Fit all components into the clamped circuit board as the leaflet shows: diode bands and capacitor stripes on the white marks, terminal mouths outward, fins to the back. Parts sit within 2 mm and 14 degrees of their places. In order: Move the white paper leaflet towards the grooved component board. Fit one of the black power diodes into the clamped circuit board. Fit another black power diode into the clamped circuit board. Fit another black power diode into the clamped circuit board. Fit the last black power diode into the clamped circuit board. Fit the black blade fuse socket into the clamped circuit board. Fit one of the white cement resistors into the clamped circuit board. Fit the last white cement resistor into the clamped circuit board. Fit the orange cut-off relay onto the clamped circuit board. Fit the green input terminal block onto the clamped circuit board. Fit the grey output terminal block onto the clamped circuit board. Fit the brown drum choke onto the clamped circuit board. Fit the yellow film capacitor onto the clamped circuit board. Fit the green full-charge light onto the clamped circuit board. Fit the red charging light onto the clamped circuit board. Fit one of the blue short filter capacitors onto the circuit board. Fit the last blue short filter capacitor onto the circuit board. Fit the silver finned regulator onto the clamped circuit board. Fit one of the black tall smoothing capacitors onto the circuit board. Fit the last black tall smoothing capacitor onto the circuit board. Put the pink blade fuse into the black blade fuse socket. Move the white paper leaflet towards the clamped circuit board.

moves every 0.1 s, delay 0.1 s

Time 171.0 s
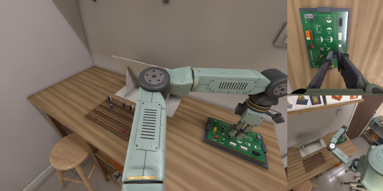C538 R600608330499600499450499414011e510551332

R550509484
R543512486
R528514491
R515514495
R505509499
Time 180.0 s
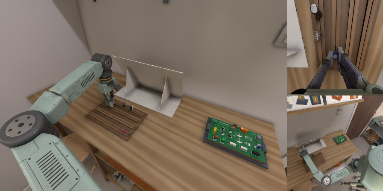C538 R457613384500600500452500412011e429565298

R545490470499473499500
R548496469499471499500e499498498
R550497469499470499500e501496500
R549499471499471499500
R549500472499471499500
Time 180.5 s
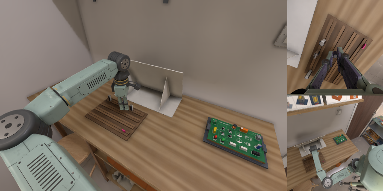C538 R479608369499600501499501400011e428560295

R550500473499470499500
R552500473499470499500
R552500474500470499500
R552500475500470499500
R553500476499470499500
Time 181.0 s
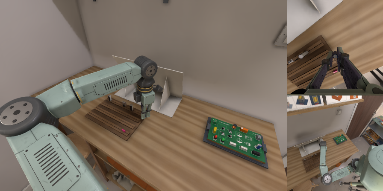C538 R503607356499600500545500411011e434554300

R554500477499470499500
R553500479500470499500
R553500480500470499500e532487523
R554500481500470499500e535500528
R554500482500470499500e539502528
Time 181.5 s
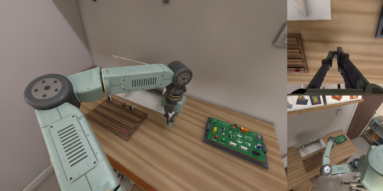C538 R531607344499600500585501448011e449545312

R555500483499470499500e542503527
R555500484499470499500e547502525
R555500485500470499500e549499521
R556500486500470500500e552501519
R555500488500470500500e552506517
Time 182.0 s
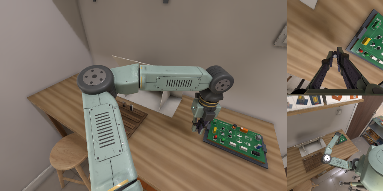C538 R563608334500600500600500505011e473546326

R555501489500470499500e553503512
R555501489500471499500e553497506
R556502490500471499500
R555503492501471499500
R554505494501471499500
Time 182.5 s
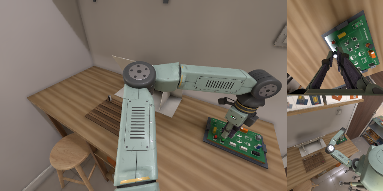C538 R589608328499600499586501551011e502546331

R550508495500474499500
R544511496500477499500
R529514498501485499500
R516514499501492499500
R506509501
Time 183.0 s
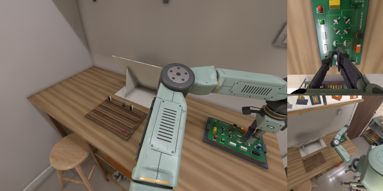C538 R616613325500600500553500585011e526546328

R501503501500499500500
hold
hold
R500502500
R500505500
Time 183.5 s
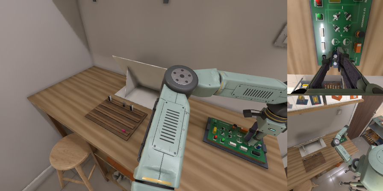C538 R617615325500600500550500587011e527548328

R500506500
R500505500
hold
hold
hold
